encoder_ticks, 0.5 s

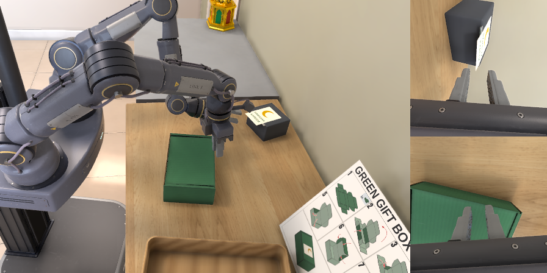R joints -14 52 15 75 -38 63 20, 561 -31 138, 9 -2 -100, 38 -92 5, 20. L joints 5 58 4 111 11 -69 69, 626 200 95, 96 14 -24, 22 10 97, 26. Torso joints 469. Base. Camera 507 -795 842, 1 76 -65, 99 6 9
1892,2644,2215,2896,1620,2770,2275,20,2103,2704,2090,3306,2170,1263,2828,26,469,0,0,2048

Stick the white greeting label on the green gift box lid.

1885,2635,2192,2880,1676,2792,2452,20,2087,2744,2095,3265,2217,1226,2819,26,469,0,0,2048
